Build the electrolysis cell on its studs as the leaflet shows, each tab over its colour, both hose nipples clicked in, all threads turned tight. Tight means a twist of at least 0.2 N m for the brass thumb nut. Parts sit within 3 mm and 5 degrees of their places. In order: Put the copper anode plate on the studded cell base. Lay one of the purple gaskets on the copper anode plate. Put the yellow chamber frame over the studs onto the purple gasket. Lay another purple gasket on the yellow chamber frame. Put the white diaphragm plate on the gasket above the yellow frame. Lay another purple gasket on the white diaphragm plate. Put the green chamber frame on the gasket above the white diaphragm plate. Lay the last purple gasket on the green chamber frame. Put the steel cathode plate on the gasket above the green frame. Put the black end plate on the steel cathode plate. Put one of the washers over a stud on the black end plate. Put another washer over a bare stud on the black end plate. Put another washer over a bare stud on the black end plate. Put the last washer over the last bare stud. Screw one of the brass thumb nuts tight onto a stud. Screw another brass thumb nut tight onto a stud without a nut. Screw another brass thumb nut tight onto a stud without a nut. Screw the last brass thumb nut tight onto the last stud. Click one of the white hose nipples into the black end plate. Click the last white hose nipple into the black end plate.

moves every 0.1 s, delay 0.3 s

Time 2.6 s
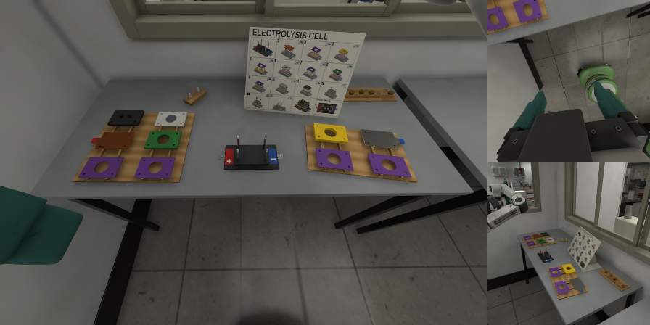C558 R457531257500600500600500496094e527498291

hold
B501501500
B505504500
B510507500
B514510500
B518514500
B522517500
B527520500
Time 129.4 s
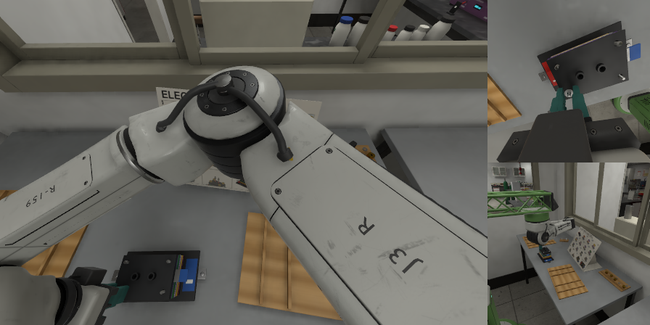C558 R432613237500600500599500483017e499535282

R501499499
R502489500
R504479501
R514478505
R525485509500501500500
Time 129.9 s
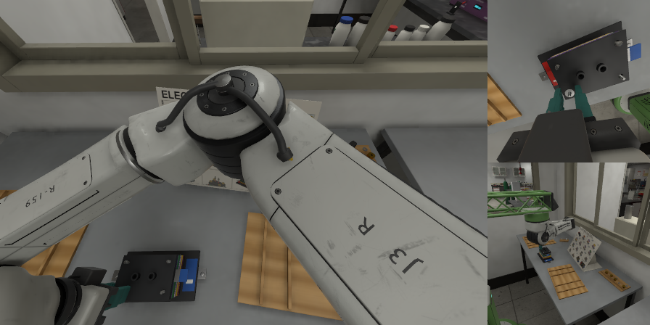C558 R432613237500600500599500483025e499535282

R536492514
R544498516500501500500
R549501518500502499500
R551501519
R552502520500502500500
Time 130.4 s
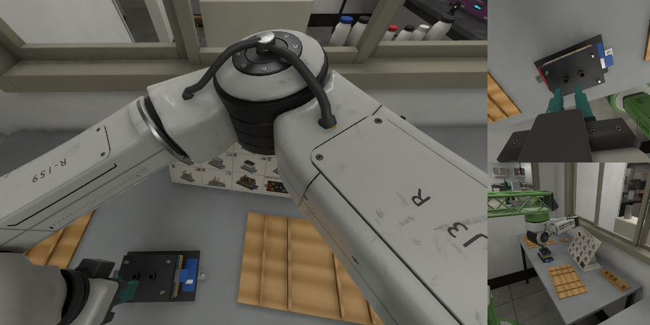C558 R443605241499600500598501482025e509529287

R552502519
R551503519500501499500
R551504519500502499500
R551505519
R551506519500502500500
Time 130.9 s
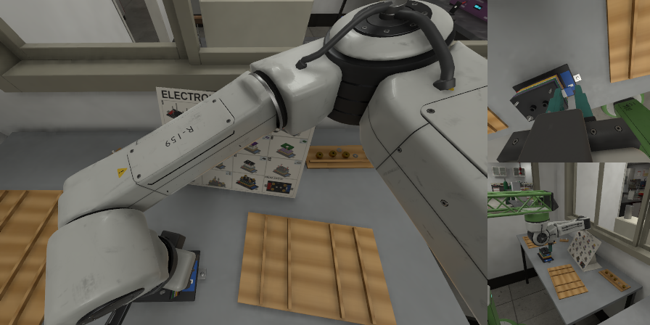C558 R470605251499600500598501479025e537526295

R551506519
R551506519500502499500
R551506519
R551506519499502500500
R551506519500502500500
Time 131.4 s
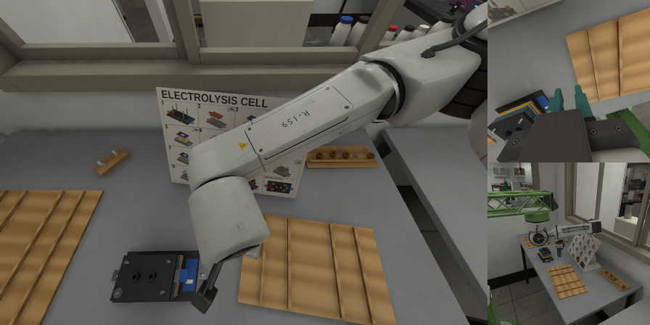C558 R498608261499600500597501476025e570523293

R551506519e551492468
R550506519500501499500e548494466
R551506520500502499500e544493464
R550506522500502500500
R548506524500502500500
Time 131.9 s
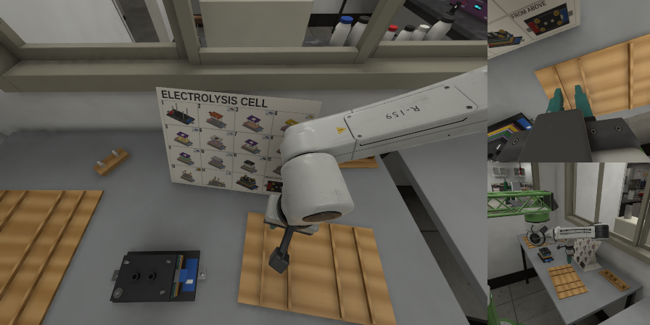C558 R525612271499600500596501473025e600518278

R544506530500502500500
R540506536500502500500
R535506541
R531506543500502500500
R529506545
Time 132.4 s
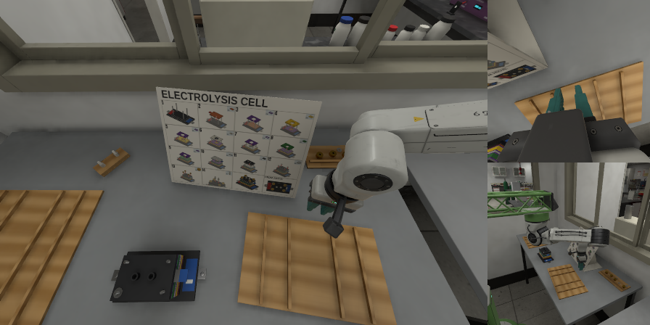C558 R552615284500600500595500470025e619515260

R529506546501502499500
R528506547
R528506546501502500500
R528506546
R528506546500502500500
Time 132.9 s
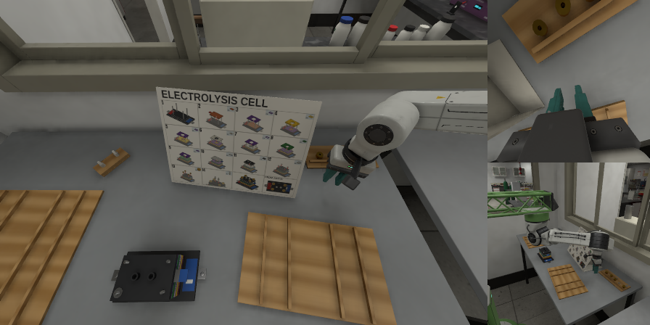C558 R569619307500600499594500466025e622520258

R527506545
R525506542501501499500
R520504533501501499500
R513503524
R506501512
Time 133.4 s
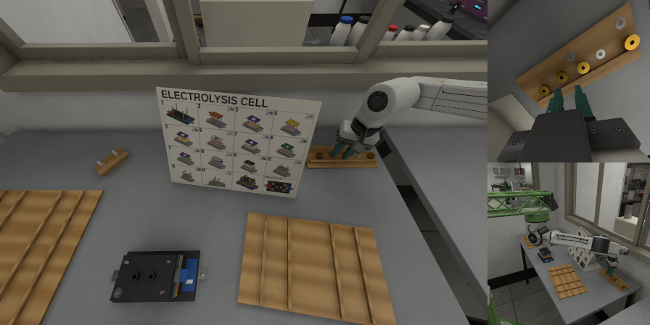C558 R585622332499600499593500464025e617529264

R502500504
hold
hold
hold
hold
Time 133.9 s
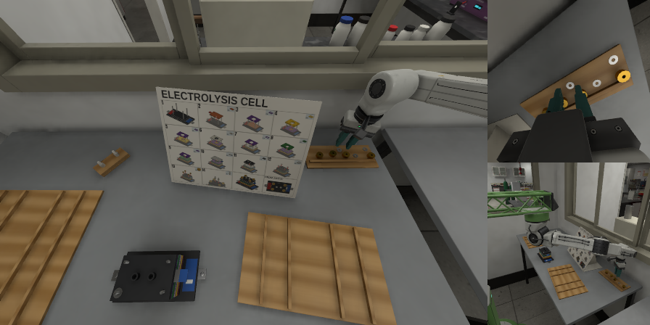C558 R592623343500600500593500463025e612534269

R503504503
R505509505
R504514504
R502515501
R500512500
R500508500
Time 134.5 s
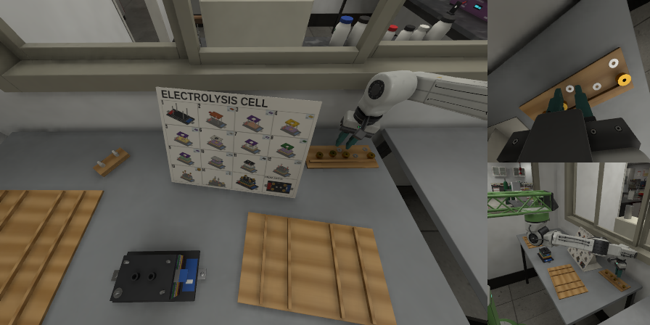C558 R593626344500600500593500463025e611536270

R500504500
hold
hold
R500501500500500500489
hold
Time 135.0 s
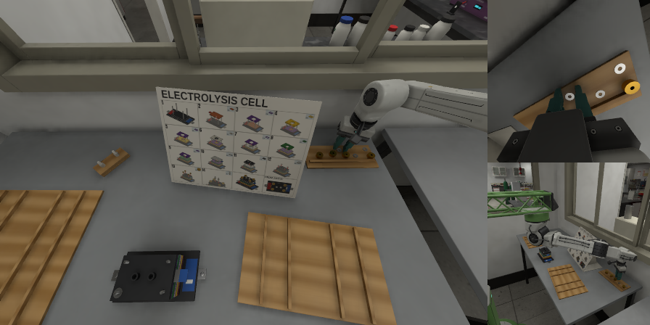C558 R593631344500600500593500463025e610539271

hold
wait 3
R500496499
R500485498
R496477493
R491477482
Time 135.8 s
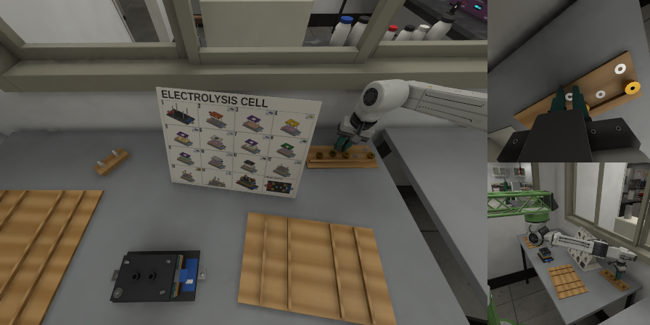C558 R593631345500600500593500463017e610539271

R485482470
R480488460
R476492453
R474493450
R474493449
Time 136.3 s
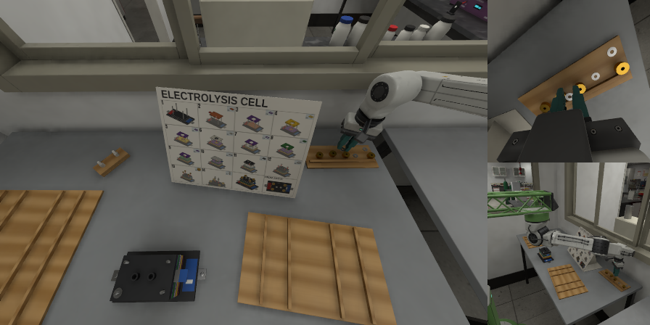C558 R589622337500600500593500463017e615530266

R474493449
R471493451
R467493454
R462493459
R456492466
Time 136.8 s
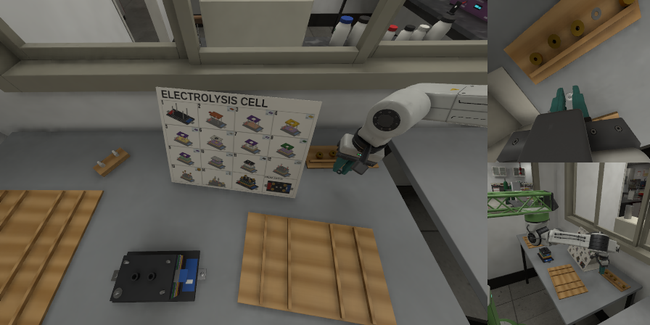C558 R576618311500600501593500463017e623520256

R451492473
R448493478
R446493481
R446493482
R446493483
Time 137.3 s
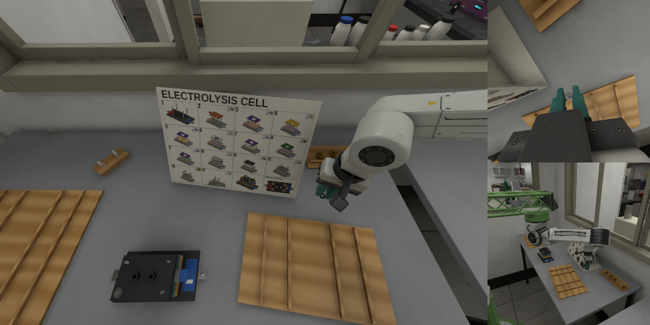C558 R554614291500600500593500463017e619514260

R446493483
R446493483
R447493482
R446493482
R446493482
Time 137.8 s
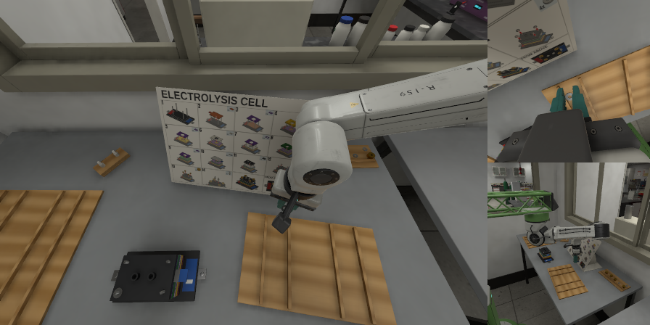C558 R525610282500600500593500463017e599516279

R447493483
R447493483
R446494482
R446495482
R446497482
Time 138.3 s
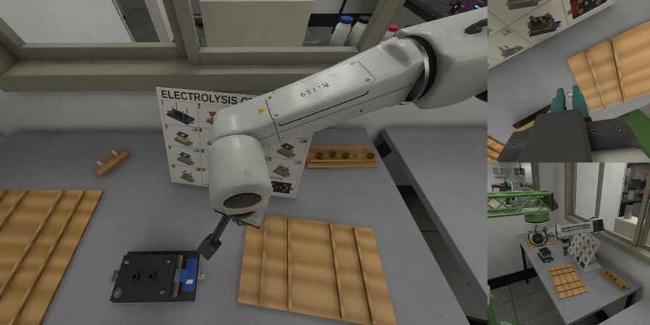C558 R496606273500600500593500463017e570518292

R446498483
R446499483
R447499482
R447499482
R448499483
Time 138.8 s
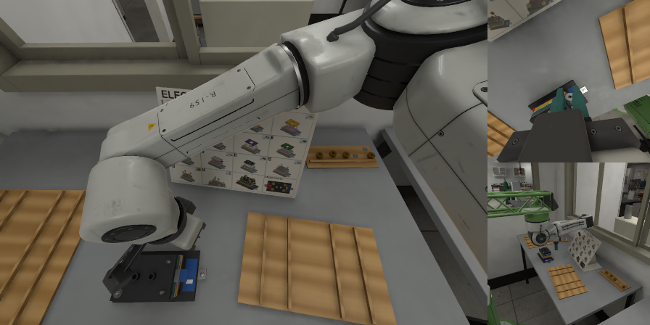C558 R466604264500600500593499463017e538521295

R455500485
R467500489
R480500494
R491499498
hold
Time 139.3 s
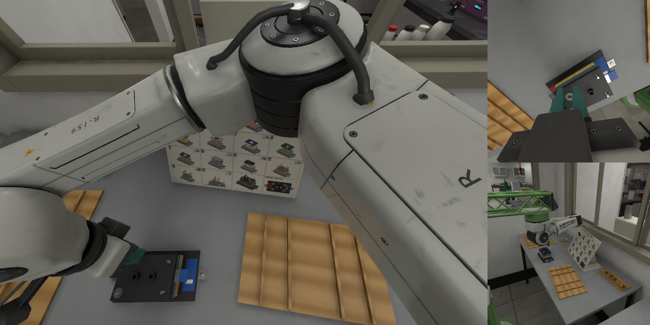C558 R438604255501600500593499463017e511525288

hold
hold
R500505500
R500511500
R501513500
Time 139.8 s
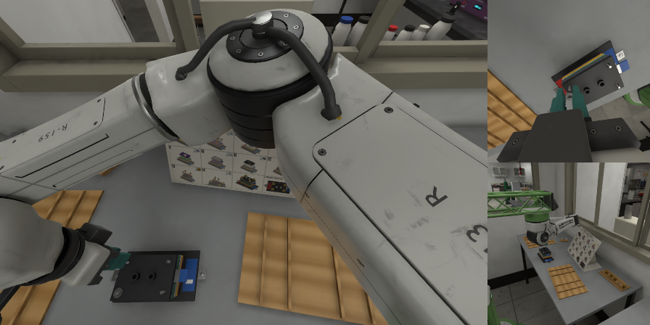C558 R433604253500600500593500463017e506526286

R501511500
R500508500
R500505500
R500504499
R500504499
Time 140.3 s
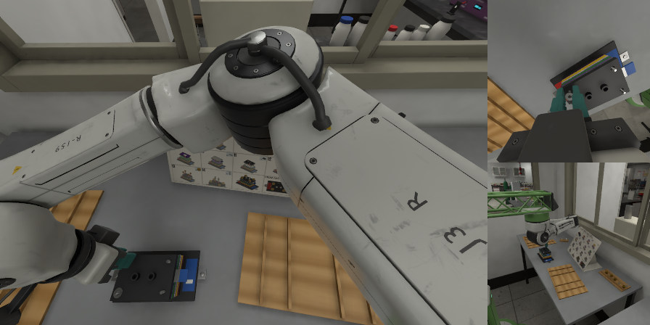C558 R433609253500600500593500463017e506528286

R500506500
R500507500
hold
R501501500
hold
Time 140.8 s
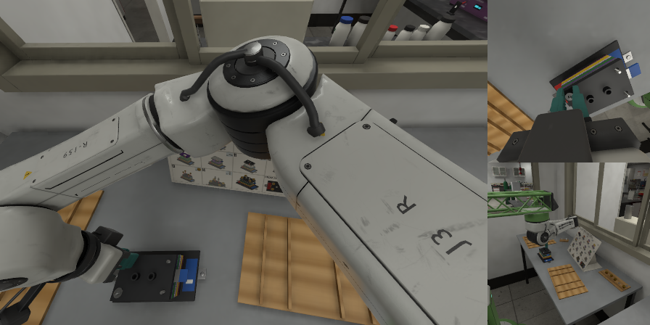C558 R433612253500600500593500463017e505530286

hold
R501501500500500500508
hold
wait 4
R502495500
R503484500
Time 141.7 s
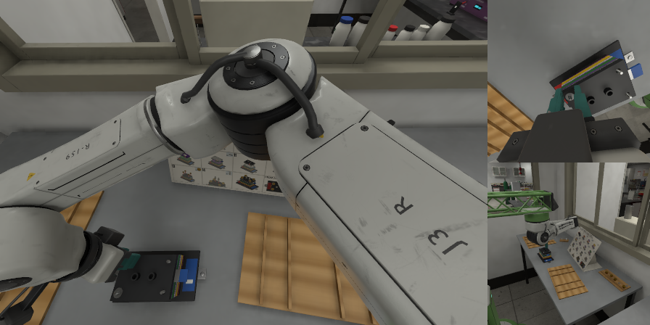C558 R433613253500600500593500463025e505531286

R508477501
R518480504
R531488508500501500500
R542496510
R548500512
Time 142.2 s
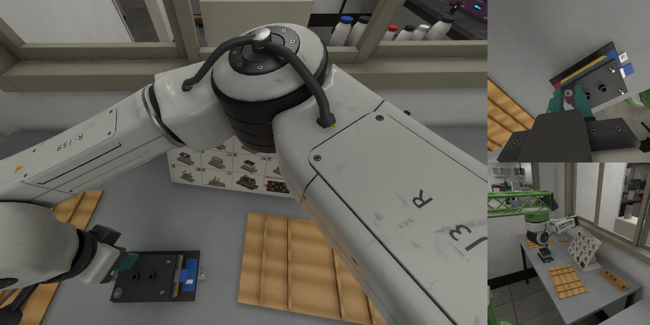C558 R435607253500600500593500463025e507527287

R551502512
R552502513
R553502513500501499500
R553503513
R552505512
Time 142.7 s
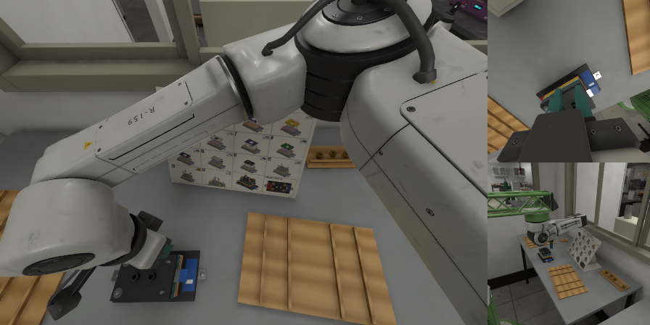C558 R457605259499600500593501462025e528523294

R552505512500501500500
R552506513
R553506513
R552506512
R552506512
